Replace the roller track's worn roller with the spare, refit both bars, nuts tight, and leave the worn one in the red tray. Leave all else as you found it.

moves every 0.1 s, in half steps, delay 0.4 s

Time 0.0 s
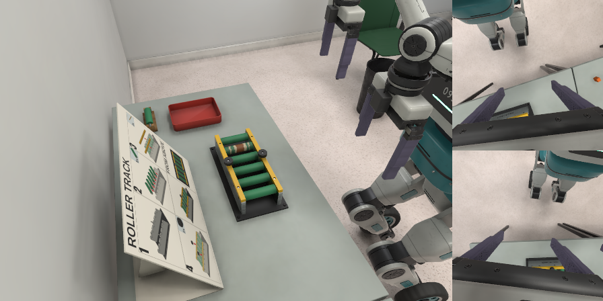C545 R576615451500600500509500400128e625560507 L581626368500600500509500400128e629572312

hold
B503500501
B512500504
B525500508
B537500511
B547501514
B555501517
B560501519
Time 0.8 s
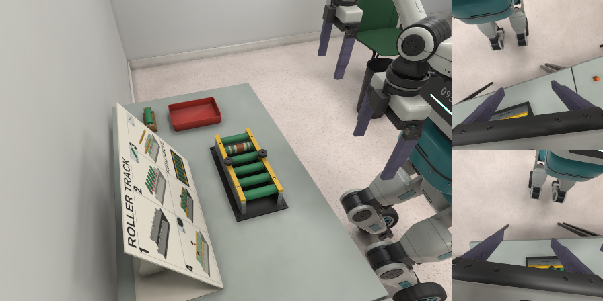C545 R573614450500600500510500400128e622560506 L578626367499600500510500401128e628572312

B563501520
B563501520
B561501519
B557501517
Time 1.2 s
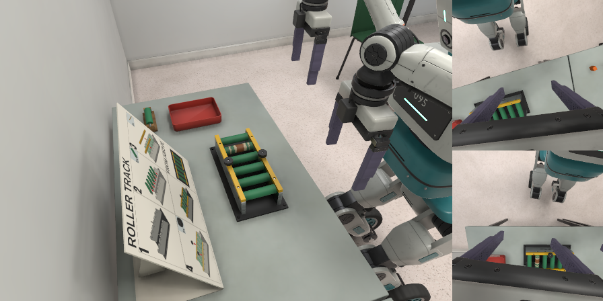C545 R550615442500600500514500401128e599560502 L559626360500600500515500401128e613572307

B550501515
B541501513
B530500510
B518500506
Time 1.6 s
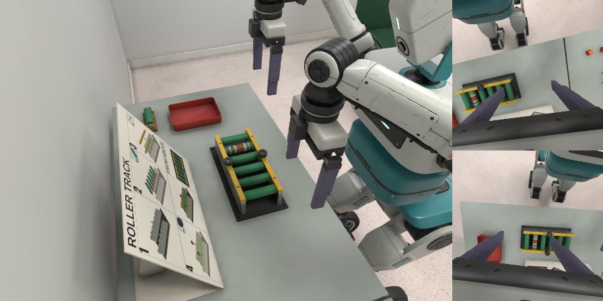C545 R521615431500600500520500402128e567560493 L535626350500600500521500402128e592572300

hold
hold
hold
hold
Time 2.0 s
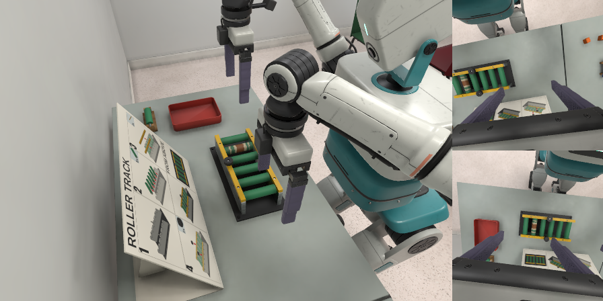C545 R504615424500600500524500403128e545560486 L521626342500600500524500403128e578572295

hold
hold
R500500500500502500460
R497500505500516500460e491508506
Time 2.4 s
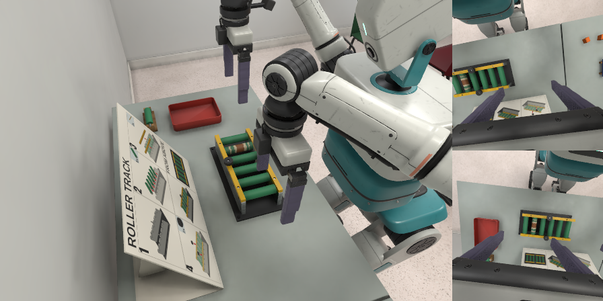C545 R504615424500600500524500403128e543560486 L521626342500600500524500403128e577572294

R496500509500536500460
R491500518500568500500e498508511
R488500525500594500500e499510514
R485500527500606500500e499510516
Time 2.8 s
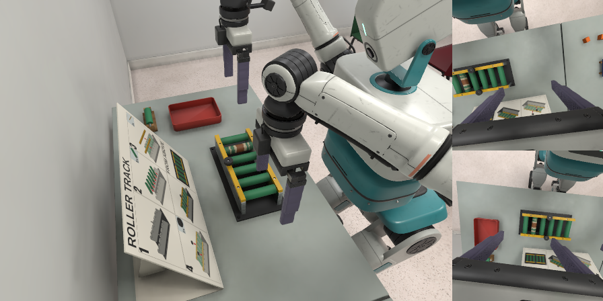C545 R503615424500600500522500402128e543560486 L521626342500600500524500403128e577572294

R483500530500610500500e497510517
R483502530500612500460e501506516
R485502529500612500460e503506514 L500500502500502500460
R485498529500612500460e499510514 L501500516500510500460
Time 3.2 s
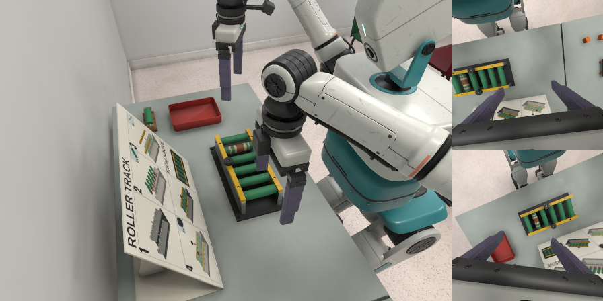C545 R501615428500600500466500406128e542562488 L520626342500600500524500403128e577572294

R485500529500614500460e500508512 L501500536500520500460
R485500529500614500460e500508512 L502500567500538500500
R485500529500612500500e496510513 L503500593500554500500
R485500529500612500500e500506512 L504500609500564500460
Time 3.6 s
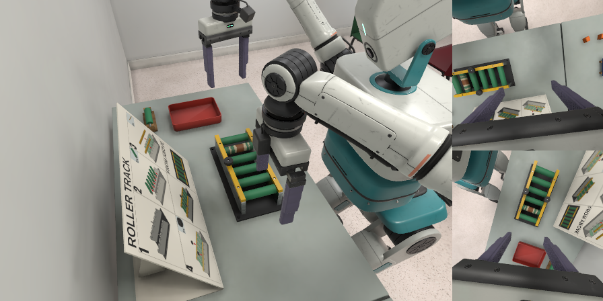C545 R498615434500600500407500464088e543564492 L521626343500600500523500403128e577572294

R483500530502614500500e498508511 L503504617500568500460
R485500529502614500500e500508510 L505516617502570500460
R485502529500612500500e500510512 L503532617502568500460
R485502527500612502500e500510512 L503554615502568500460
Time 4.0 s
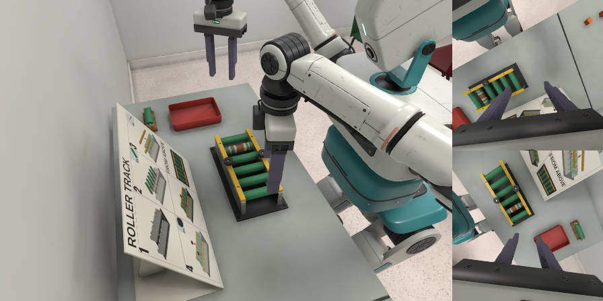C545 R494615441500600500412500547047e542566495 L521626359500600500490500400088e571571301

R485510529502614502500e498510513 L504572611500564502480
R483534530502614500500e496520521 L502580589502550502500
R485558529500612500500e493530530 L501576561502536500500
R485578527500612500500e492540536 L499558531502520500500
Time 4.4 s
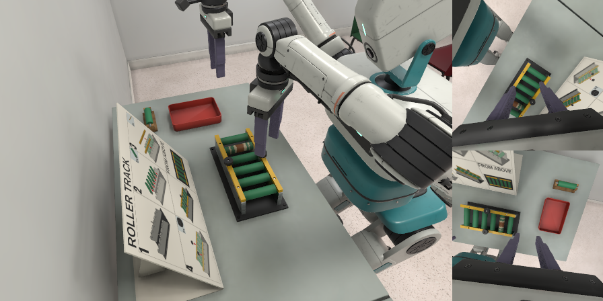C545 R491615447500600500478500598044e542568497 L522631385500600500441500419054e559571318

R485586527500612500500e488548537 L500538510
R485590527500610500500e486554535 L500520500
R487586527500604500500e491548530 L500510500
R489566520500578500500e494536521 L500504500
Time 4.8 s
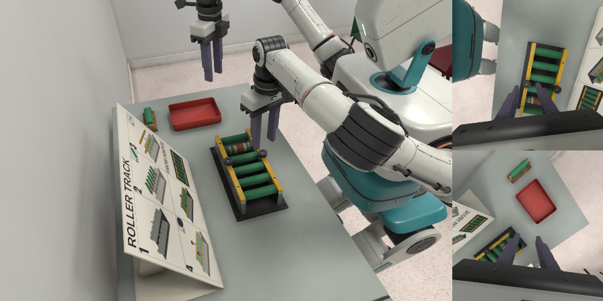C545 R488624453500600500560500580044e541572502 L522647402501600499417500444044e549579332

R494542511500550500500e493530516
R497520505500524502500e495518507
R500506502500508500500e498506502
R500498500
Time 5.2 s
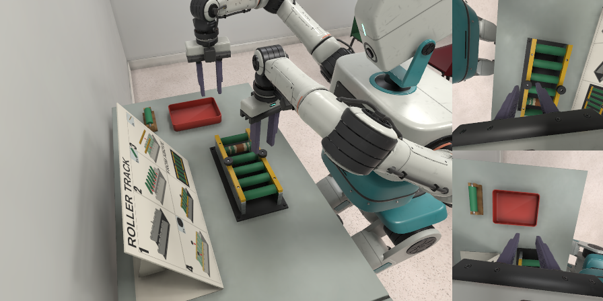C545 R484643459501600500599500514044e539583510 L523652403500600500416500445044e548581332

hold
L500504500
L500514500
L502526500
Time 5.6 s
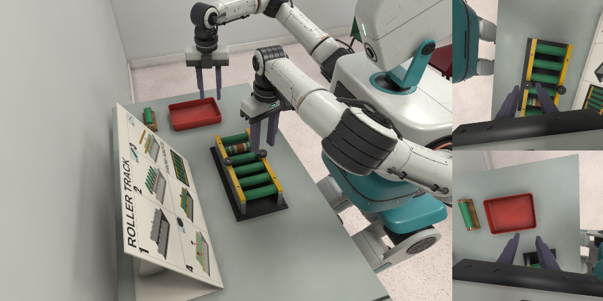C545 R484647460500600500600500497044e538587512 L523652403500600500416500445044e548581332

L502532500
L500532498
L500520500
hold
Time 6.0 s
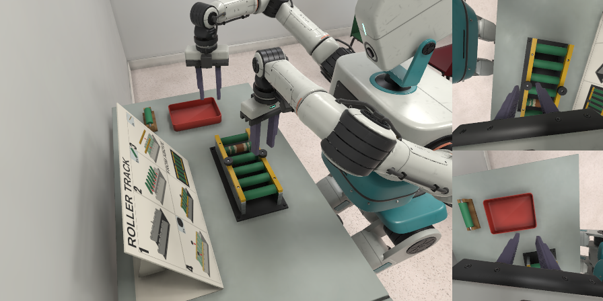C545 R484647460500600499600500497044e538587512 L523654403500600500416500445044e548582332

hold
L500498500500500500460
L500500500500500500460
L500500500500500500460
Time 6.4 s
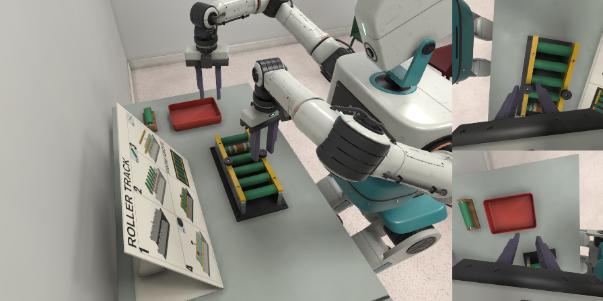C545 R484647460500600499600500497044e538587512 L523659403500600500417500445044e546584331

hold
L500500500500500500460
L500500500500500500475
L500500500500492500500
L500500500500454500500
L500500500500412500500e516472509
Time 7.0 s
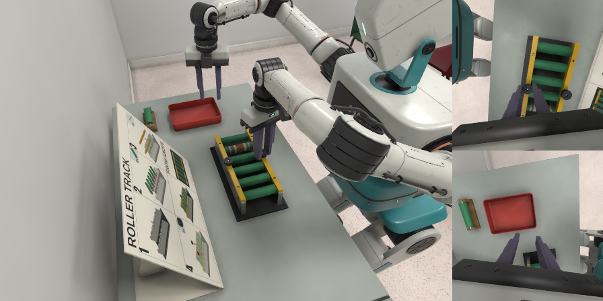C545 R484647460500600499600500497044e538587512 L523659403500600500417500445025e546584331

L500500500500394500500
L500500500500390500500
L500500500500390500500e519466517
L500500500500390500500
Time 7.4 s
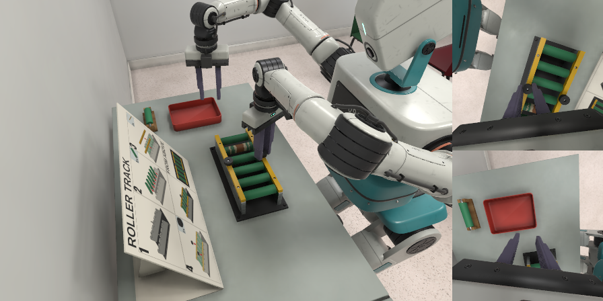C545 R484647460500600499600500497044e538587512 L523659403500600500432500427024e547583332

L500500500500390500500
L500500500500390498500e522468522
L500498500500390498500
L500498502498390500500
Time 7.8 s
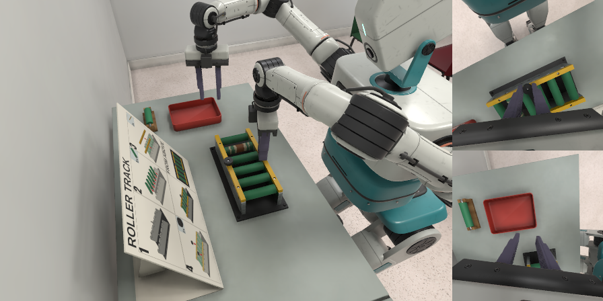C545 R484647460500600499600500497044e538587512 L523659403500600500508500400024e551576334

L500498502498390500500e530468531
L500498502498390500500
L500498502498390500500
L500498502500390500500e531472537
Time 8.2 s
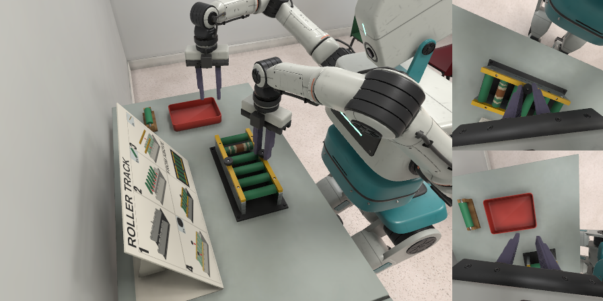C545 R484647460500600500600500497044e538587512 L523659403500600500580500440024e556569338

L500498502500390500500e523482526
L500498502500390500500e508494509
L500498502500390500500e503498504
L500498502500392500500e500500502
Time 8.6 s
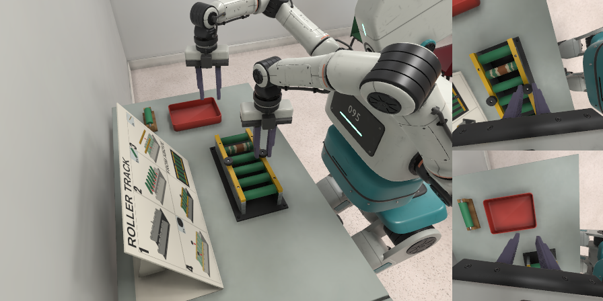C545 R484647460500600500600499497044e538587512 L523659402500600500598500519024e562563345

L500498502500392500500e498502498
L500498502500390500500e497502496
L500498502500390500500e502498502
L500498502500390500500e502498502
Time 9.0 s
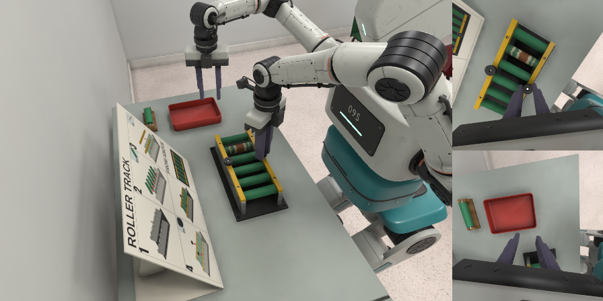C545 R484647460500600500600500497044e538587512 L523659402500600500552500585024e565560349

L500498502500390500500e500500498
L500498502500390500500e499500496
L500498500500390500500e497502496
L500498500500398500510e500500498
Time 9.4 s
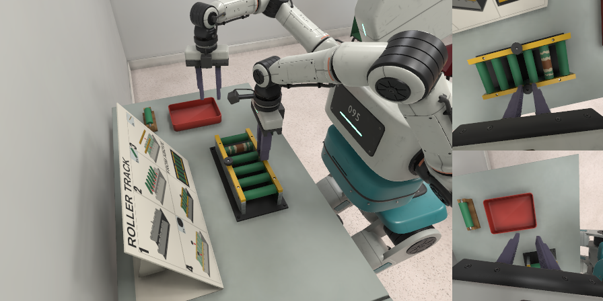C545 R484647460500600500600500497044e538587512 L523659403500600500472500596024e565560349

L500498500500436500500
hold
hold
hold
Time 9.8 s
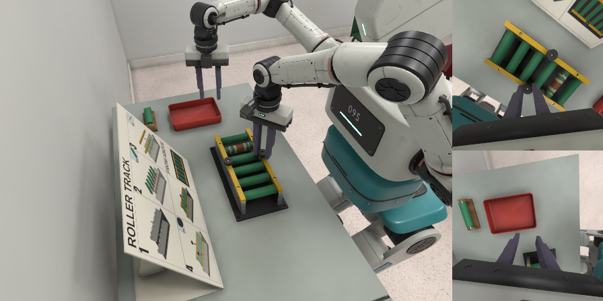C545 R484647460500600499600500497044e538587512 L523659403500600500410500544024e565560348

hold
L500500500500546500500
L500500500500592500500
L500502500500608500500
L500500500500610500500
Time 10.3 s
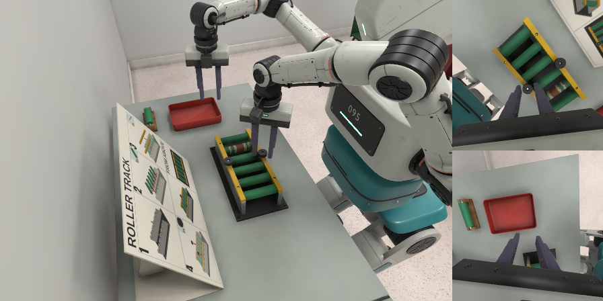C545 R484647460500600499600500497044e538587512 L523658403500600500404500527034e565560349

L500500500500610500500
L500500500500610500500
L500500500500610500500
L500500500500610500500
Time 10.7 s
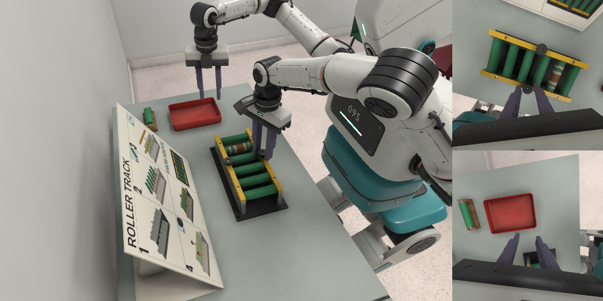C545 R484647460500600499600500497044e538587512 L523659403500600500440500580034e561564344

L500502498500610500500
L500500498500610500500e481528485
L500500500500610500500
L500500502500610500500
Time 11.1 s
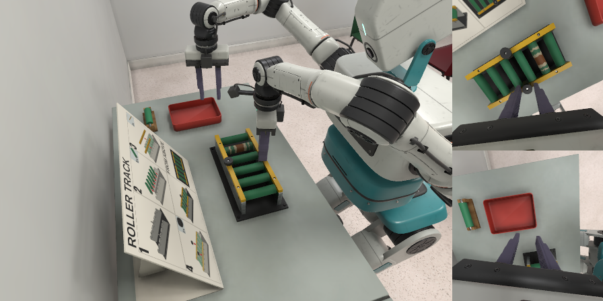C545 R484647460500600499600500497044e538587512 L523658403500600500519500598034e554571337

L500502500500610498500
L500500500500608500500
L500500500500608500500e488524492
L502500500500610500500
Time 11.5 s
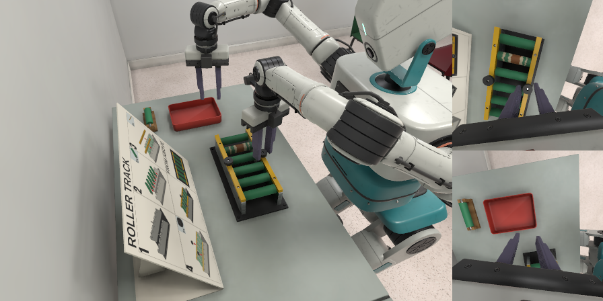C545 R484647460500600499600500497044e538587512 L523658403500600500586500552034e550578334

L500500500500610500500
L500500498500610500500
L500502500500610500500
L500502500500610500500e492520501
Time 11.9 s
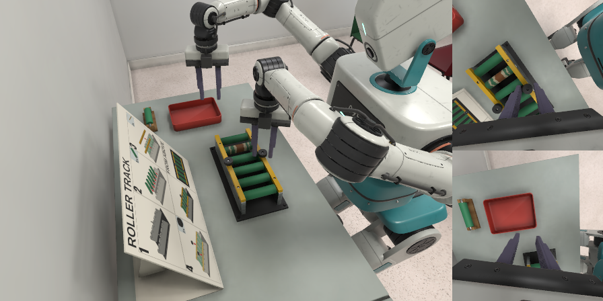C545 R484647460500600499600500497044e538587512 L523658403500600500596500471034e546585331

L500500500498610500500
L500500500498602500500
L500500500500564500500
L500500500500522500500
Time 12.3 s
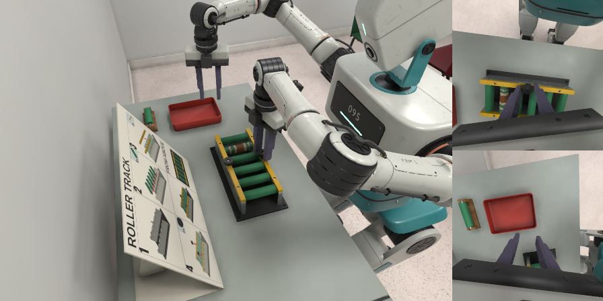C545 R484647460500600499600500497044e538587512 L523659403500600500543501410034e543591330

hold
L500500502500500500466
L500500500
hold
